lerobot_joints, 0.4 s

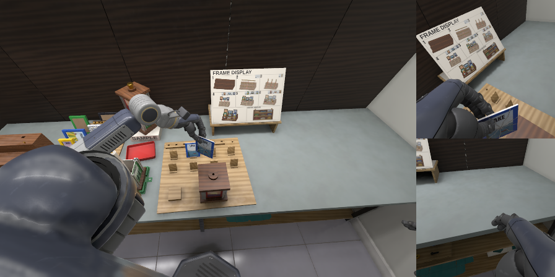R joints 69 58 -66 32 106 -71 -44, 503 -484 146, -2 58 -81, 100 3 0, 96, tips 15 -31 112, 21 124 112, 4 125 113, -13 125 109, -29 121 88. L joints 91 65 -83 117 75 -63 31, 433 264 322, 2 -42 -91, -100 -4 0, 0, tips 15 -41 124, 23 -54 125, 6 -53 125, -10 -43 56, -22 -42 51. Torso joints 719. Base. Head 30 48. Camera 101 39 778, 57 33 -75, 50 -87 0
{"right_j1.pos": 68.9, "right_j2.pos": 58.2, "right_j3.pos": -66.3, "right_j4.pos": 32.4, "right_j5.pos": 105.6, "right_j6.pos": -71.1, "right_j7.pos": -44.3, "right_grip.pos": 100, "right_thumb_x.pos": 15.3, "right_thumb_y.pos": -30.9, "right_thumb_z.pos": 111.6, "right_index_x.pos": 21.0, "right_index_y.pos": 124.1, "right_index_z.pos": 112.0, "right_middle_x.pos": 3.9, "right_middle_y.pos": 124.6, "right_middle_z.pos": 112.8, "right_ring_x.pos": -12.7, "right_ring_y.pos": 125.1, "right_ring_z.pos": 109.2, "right_little_x.pos": -29.4, "right_little_y.pos": 121.1, "right_little_z.pos": 88.2, "left_j1.pos": 91.3, "left_j2.pos": 64.9, "left_j3.pos": -82.9, "left_j4.pos": 116.8, "left_j5.pos": 74.6, "left_j6.pos": -63.5, "left_j7.pos": 31.2, "left_grip.pos": 0, "left_thumb_x.pos": 14.6, "left_thumb_y.pos": -40.6, "left_thumb_z.pos": 124.5, "left_index_x.pos": 22.9, "left_index_y.pos": -53.9, "left_index_z.pos": 125.3, "left_middle_x.pos": 5.6, "left_middle_y.pos": -53.3, "left_middle_z.pos": 125.4, "left_ring_x.pos": -9.8, "left_ring_y.pos": -42.9, "left_ring_z.pos": 56.2, "left_little_x.pos": -22.0, "left_little_y.pos": -41.8, "left_little_z.pos": 51.2, "t1.pos": 718.8, "forward.pos": 0.0, "left.pos": 0.0, "turn_left.pos": 0.0, "pan.pos": 30.1, "tilt.pos": 48.4}

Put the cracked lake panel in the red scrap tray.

{"right_j1.pos": 68.9, "right_j2.pos": 58.1, "right_j3.pos": -66.3, "right_j4.pos": 32.2, "right_j5.pos": 105.6, "right_j6.pos": -71.1, "right_j7.pos": -44.4, "right_grip.pos": 100, "right_thumb_x.pos": 15.4, "right_thumb_y.pos": -31.0, "right_thumb_z.pos": 111.6, "right_index_x.pos": 20.8, "right_index_y.pos": 124.7, "right_index_z.pos": 111.5, "right_middle_x.pos": 3.9, "right_middle_y.pos": 124.6, "right_middle_z.pos": 112.7, "right_ring_x.pos": -12.6, "right_ring_y.pos": 124.9, "right_ring_z.pos": 109.6, "right_little_x.pos": -29.2, "right_little_y.pos": 120.5, "right_little_z.pos": 88.4, "left_j1.pos": 92.2, "left_j2.pos": 59.3, "left_j3.pos": -82.1, "left_j4.pos": 112.8, "left_j5.pos": 61.8, "left_j6.pos": -62.6, "left_j7.pos": 39.0, "left_grip.pos": 0, "left_thumb_x.pos": 15.9, "left_thumb_y.pos": -55.6, "left_thumb_z.pos": 119.1, "left_index_x.pos": 21.4, "left_index_y.pos": -46.0, "left_index_z.pos": 122.3, "left_middle_x.pos": 5.5, "left_middle_y.pos": -44.8, "left_middle_z.pos": 121.1, "left_ring_x.pos": -9.9, "left_ring_y.pos": -42.3, "left_ring_z.pos": 55.7, "left_little_x.pos": -21.7, "left_little_y.pos": -41.9, "left_little_z.pos": 51.3, "t1.pos": 719.4, "forward.pos": 0.0, "left.pos": 0.0, "turn_left.pos": 0.0, "pan.pos": 30.1, "tilt.pos": 48.4}
